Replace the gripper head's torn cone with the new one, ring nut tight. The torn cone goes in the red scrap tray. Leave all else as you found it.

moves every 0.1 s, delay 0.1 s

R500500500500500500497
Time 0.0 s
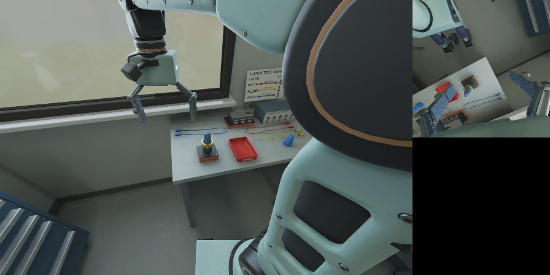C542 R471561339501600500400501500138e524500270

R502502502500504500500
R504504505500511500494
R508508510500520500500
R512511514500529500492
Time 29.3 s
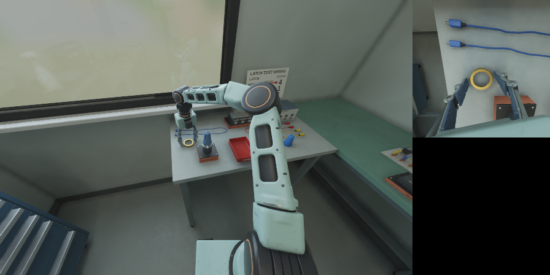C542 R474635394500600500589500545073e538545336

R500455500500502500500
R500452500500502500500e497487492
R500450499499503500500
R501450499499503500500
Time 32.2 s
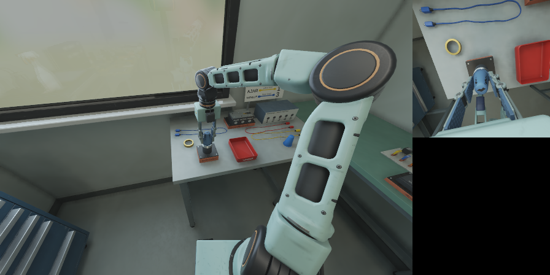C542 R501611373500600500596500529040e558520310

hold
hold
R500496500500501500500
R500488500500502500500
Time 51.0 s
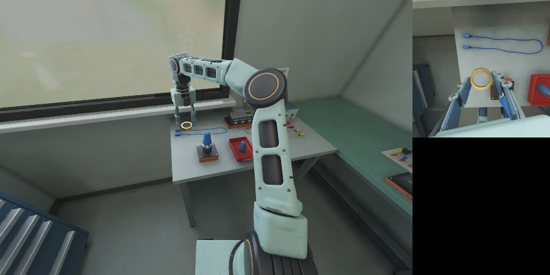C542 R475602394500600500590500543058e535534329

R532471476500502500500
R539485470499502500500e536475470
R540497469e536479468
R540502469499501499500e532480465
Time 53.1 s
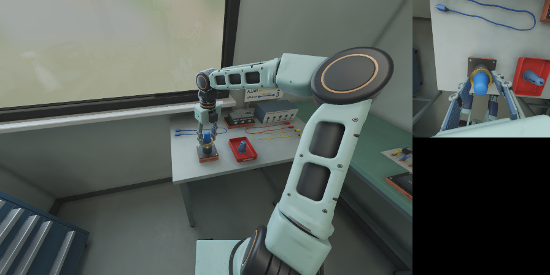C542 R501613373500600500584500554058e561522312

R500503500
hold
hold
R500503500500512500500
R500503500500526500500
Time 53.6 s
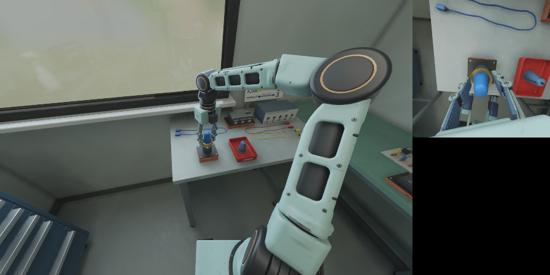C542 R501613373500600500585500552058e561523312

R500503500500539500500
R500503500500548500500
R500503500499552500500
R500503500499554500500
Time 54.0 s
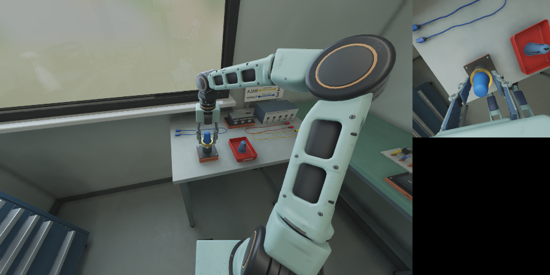C542 R501613373500600500600500493058e555518309

R500503500499554500500
R499502500500554500500
R499502500500555500500
R499502501499554500500e487496496
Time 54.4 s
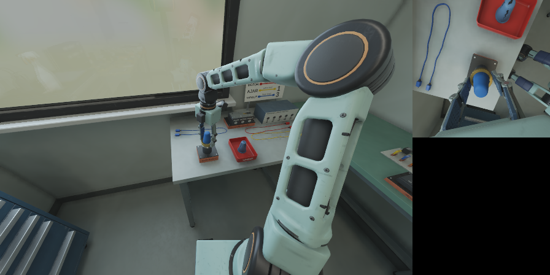C542 R502613373500600500563500422058e548514305

R499502501499553500500
R499502501499553500500
R499502501500554500500
R499502501499553500500
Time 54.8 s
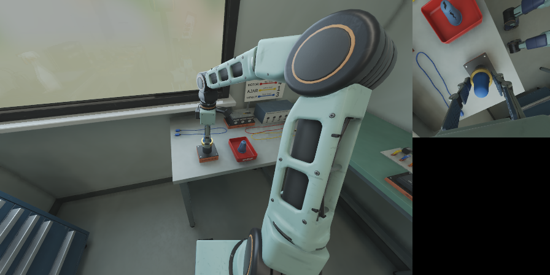C542 R502613373500600500488500401058e542511302

R499502501499554500500
R499502501499554500500
R499502501499554500500
R499501502500554500500
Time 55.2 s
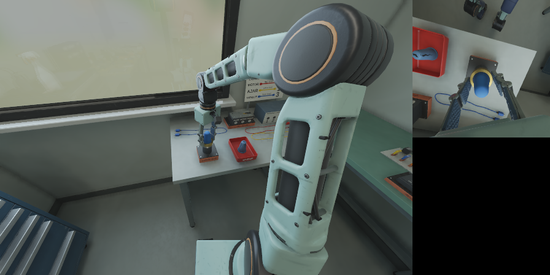C542 R502613373500600500419500441058e536509300

R499501502500553501500
R499501502500553501500e495499499
R499501502500554501500
R499501502500554501500
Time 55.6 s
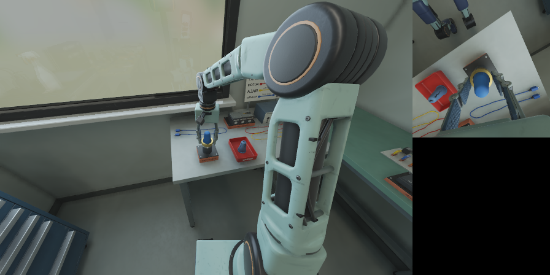C542 R502614373500600500402501518058e533509299

R499501502500553501500
R500501502500555501500
R500501501501553500500
R500501501501554500500
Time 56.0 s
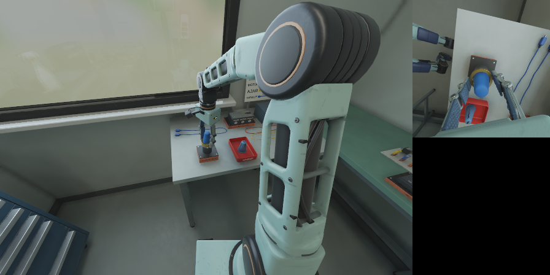C542 R502614373500600499445500583058e529508298

R500501501500554500500
R500501501500554500500
R500501501500554500500
R500501501500554500500
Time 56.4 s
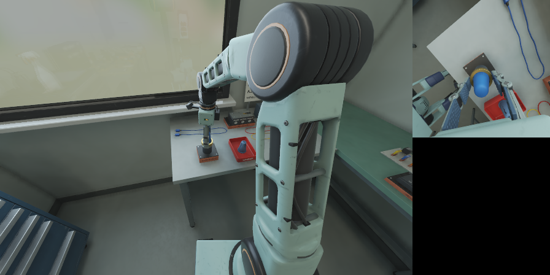C542 R502614373500600500523500597058e526508296

R500501501500553500500
R500501501500551501500
R500501501500541501500
R499501501499530500500
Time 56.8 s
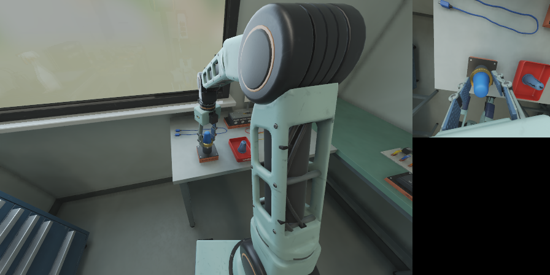C542 R502614373500600501584500554058e523508295

R499500501499516500500e492501499
R499500501500505501500
hold
hold
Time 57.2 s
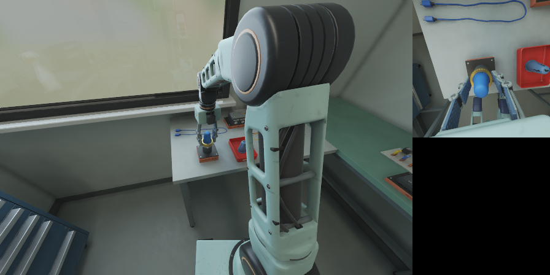C542 R502614373501600500594500534058e520508295

R499501500500499501512
hold
hold
R500500500500500500500
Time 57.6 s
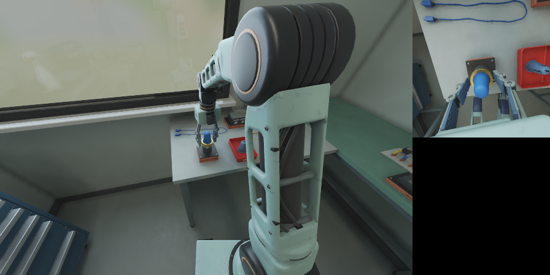C542 R501614373500600500594500535070e520508295

R500499500500495500500
R500500500500483500500
R500500500500469500500
R500500500500457500500
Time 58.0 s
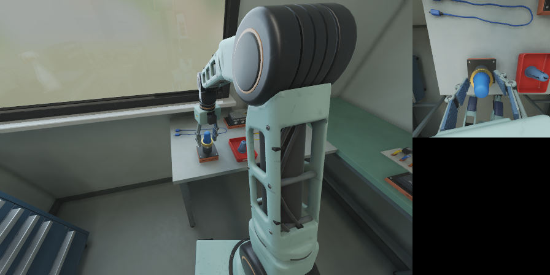C542 R501614373500600500586500552070e520508295

R500500500501450500500
R500500500501448500500
R500500500500448500500
R500500501500447500500
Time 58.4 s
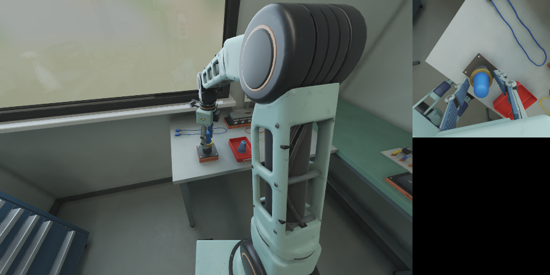C542 R501614373500600500527500596070e523508295

R500500500500447500500
R500500500500447500500
R500500500500448500500
R500500500501448500500
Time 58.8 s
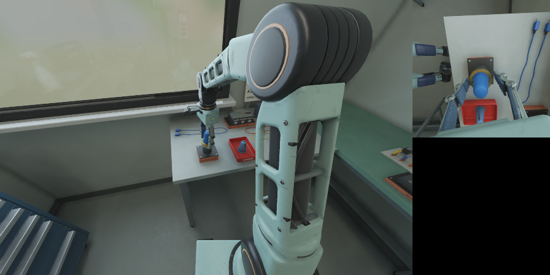C542 R501614373500600500448500586070e526508296

R500500500501447500500
R500500500500448500500
R500500500500448500500
R500500500500448500500
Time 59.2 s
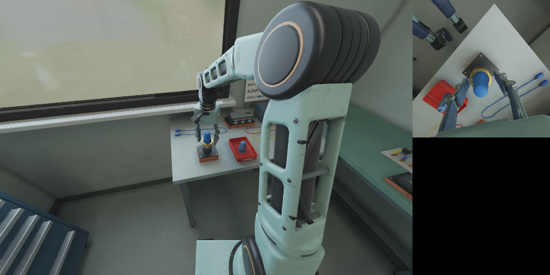C542 R501614373500600500402500522070e529508297

R500501500500447499500
R500501500500448500500
R500500500501448500500e511501503
R500499500501448500500
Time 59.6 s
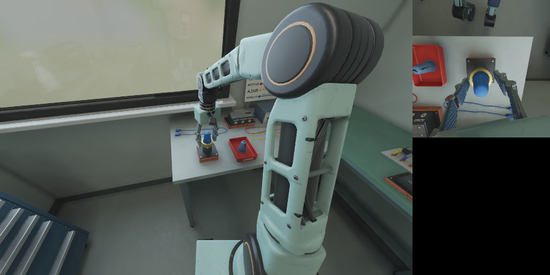C542 R501614373500600500416500445070e532509299

R500500500500446500500
R500501500500447500500
R500500500500448500500
R500500500501447500500
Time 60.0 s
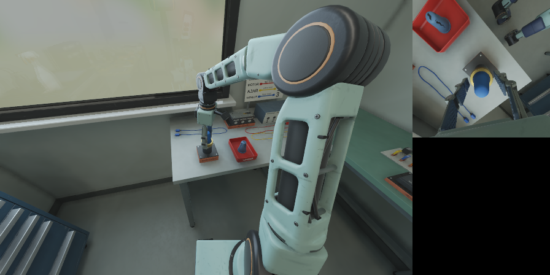C542 R501614373500600500483500401070e536510300

R500500500501448500500
R500500500500447500500
R500500500500447500500
R500500500500447500500e515506507
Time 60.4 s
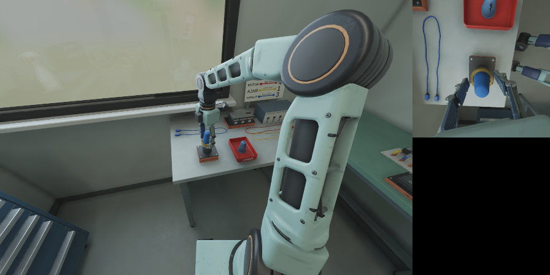C542 R501614373500600500560500420070e541511302

R500500500500447500500
R500501501501448500500
R500501500501448500500
R500500499500447500500
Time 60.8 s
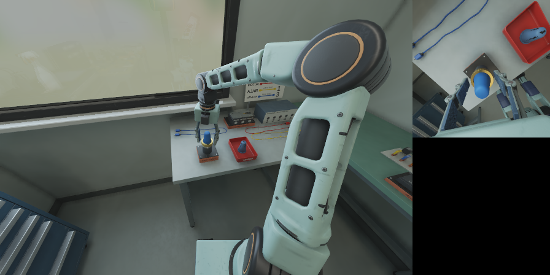C542 R501614373500600500599500488070e547514305

R500500500500452500500
R500500500500464500500e514509508
R500500499500476500500
Re508505504
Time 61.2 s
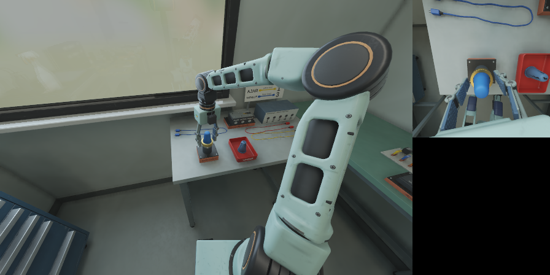C542 R501614373500600500587500550070e554517308

R500500500500498500500
hold
R500500500500500500474
hold
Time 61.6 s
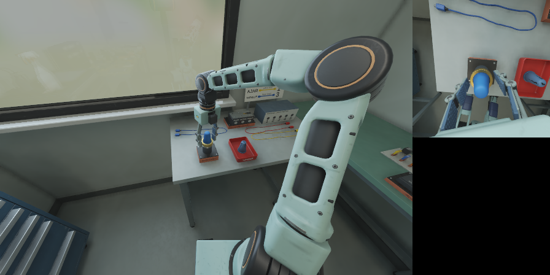C542 R501614373500600500584500554070e556519309

hold
hold
hold
hold
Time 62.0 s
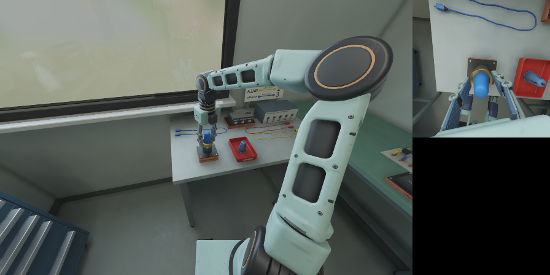C542 R501614373500600500584500554058e556519309

hold
hold
R500500500500512500500
R500501500500526500500
R499501500500540500500
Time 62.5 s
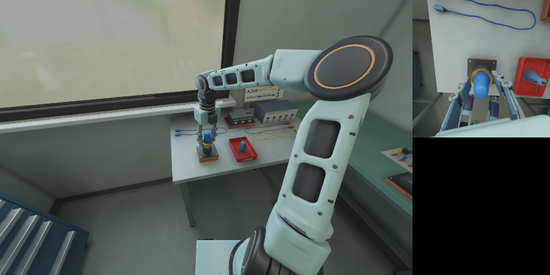C542 R501614373500600500587500549058e555518309

R499501500499548500500
R499501500499551500500
R499501500500552500500
R499501500500553500500
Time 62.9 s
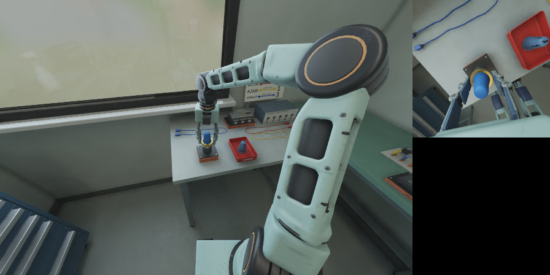C542 R501614373500600500598500481058e548515306

R498501500500553500500
R498501500500552500500
R498501500500553500500
R498501501500553500500
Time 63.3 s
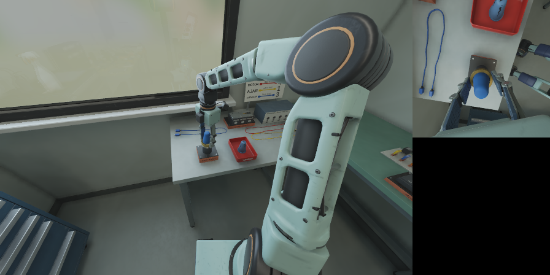C542 R502614373500600500554500416058e542511303

R497501501500554500500
R497501501500552500500
R497501502500553501500
R498501502500552501500
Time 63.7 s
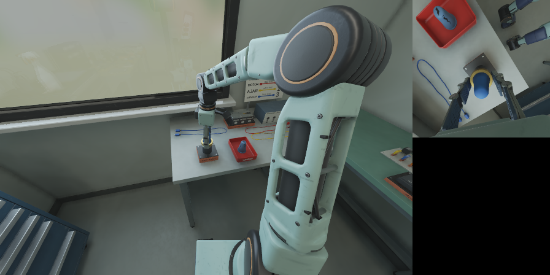C542 R502614373501600500476500403058e536510300

R498501502500553501500
R498501502500553501500
R498501503500553501500
R498501503500552501500
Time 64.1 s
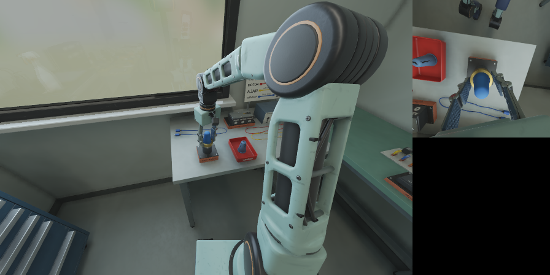C542 R502614373501600500413501450058e532509299

R498501503500552501500
R499501503500553501500e496500499
R499501503500554501500
R499501503501553501500
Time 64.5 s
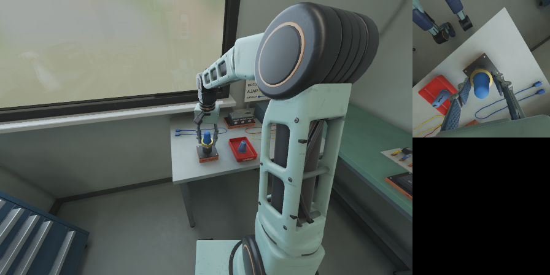C542 R502614373501600499404501528058e529509298

R499501503501553500500
R500501502501553500500
R500501502501553500500
R500501502500552500500
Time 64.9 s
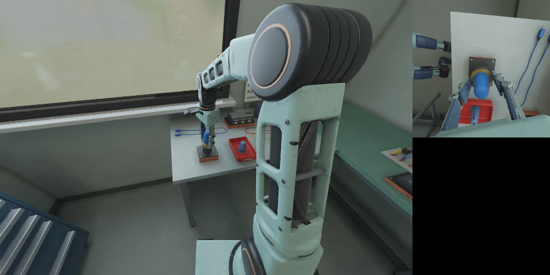C542 R501614373500600499455501589058e526508297

R500501502500553500500
R500501502500554500500
R500502501500553500500
R500502501500553500500
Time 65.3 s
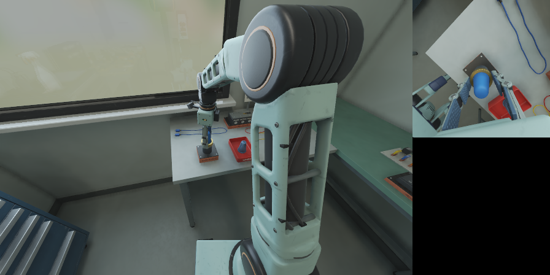C542 R501614373500600500533500595058e523508296

R500502501500551500500
R500502501500541500500
R500502501500530500500
R500502501500516500500
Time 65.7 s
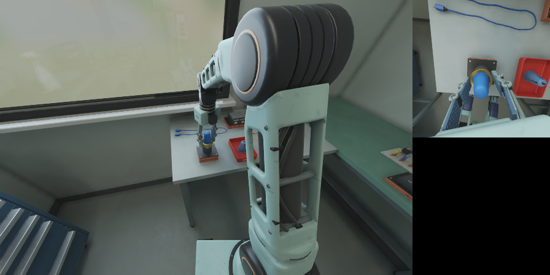C542 R501614373500600500588500548058e520508295

hold
hold
R499502500500500500512
hold
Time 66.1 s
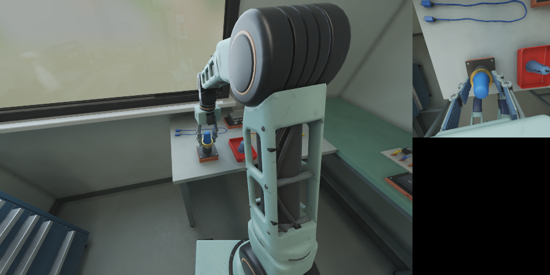C542 R502614373500600500594500535058e519508295

R500501500
hold
R500500500500497500500
R500500500500487500500
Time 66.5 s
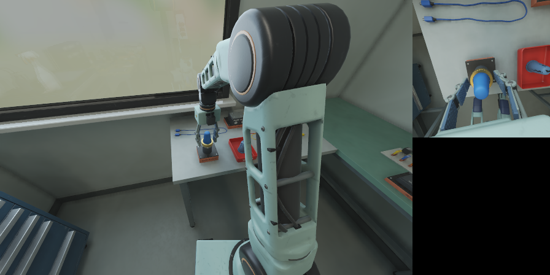C542 R501615373500600500594500535070e519508295

R500500500500475500500
R500500500500462500500
R500500501500453500500
R500500501500448500500
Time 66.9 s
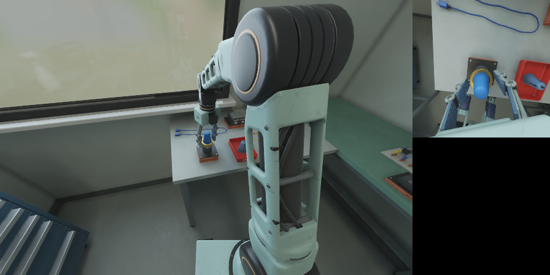C542 R501615373500600500576500565070e520508295

R500500500500448500500
R500500499501448500500
R500500500501446500500
R500500500500448500500e511501504
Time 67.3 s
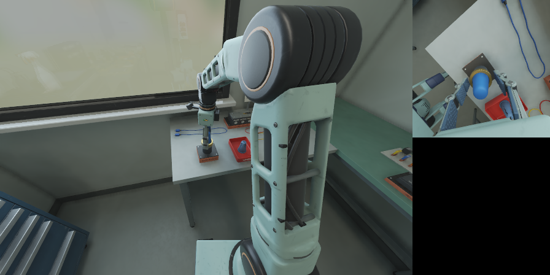C542 R501615373500600500505500600070e523508296

R500500500500447500500
R501500500500447500500
R500500500500448500500
R500500500500447500500
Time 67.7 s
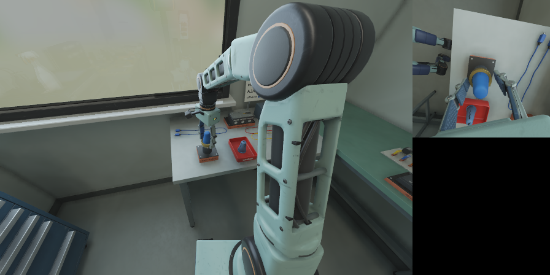C542 R501614373500600500432500573070e527508297

R500500500500447500500
R500500500501448500500
R500500500501448500500
R500500500500447499500
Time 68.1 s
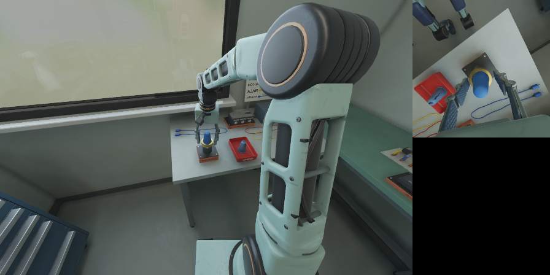C542 R501615373500600500400500501070e530509298

R500500500500448499500
R500500500500448500500
R500500499500448500500
R500500500500447500500
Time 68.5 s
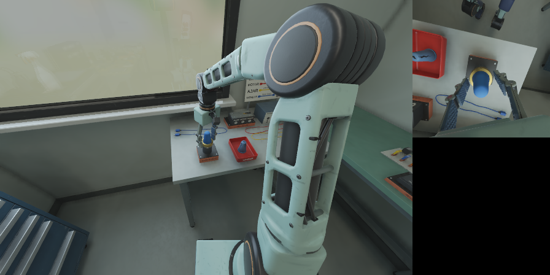C542 R501614373500600500430500429070e534509299

R500500500500447500500e513503505
R500500500500448500500
R500500500500448500500
R500500500501448500500
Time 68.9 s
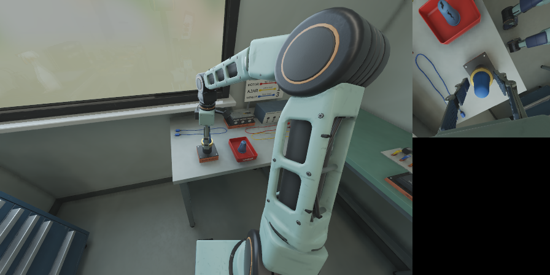C542 R501614373500600500504500400070e539511301

R500500500501448500500
R500500500500448500500
R500500500500448500500
R500500500500448500500
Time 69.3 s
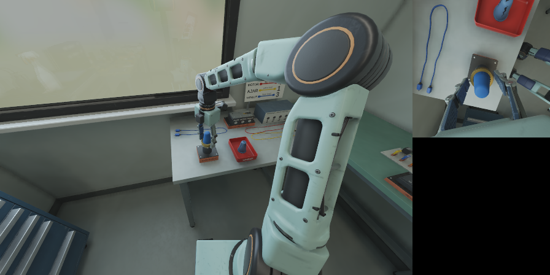C542 R501614373500600500575500433070e544512303

R500500500500447500500
R500500500500447500500e518509509
R500500500500449500500
R500501500500459500500
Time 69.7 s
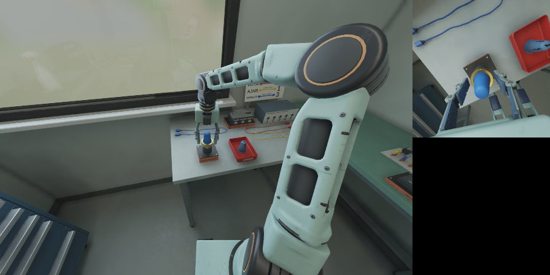C542 R501614373500600500600500507070e550515306

R500501500500471500500
R500500500500485500500
hold
hold
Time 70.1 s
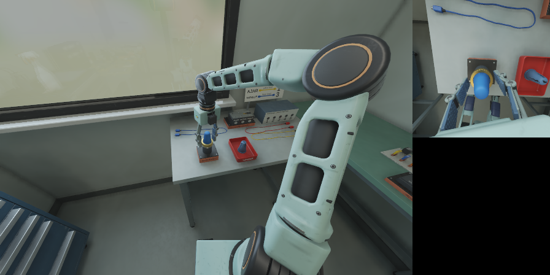C542 R501614373500600500586500552070e554518309

R500500500500500500474
hold
hold
hold
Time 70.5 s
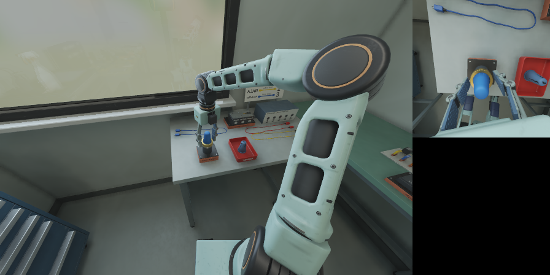C542 R501614373500600500585500552062e554518309

hold
hold
hold
hold
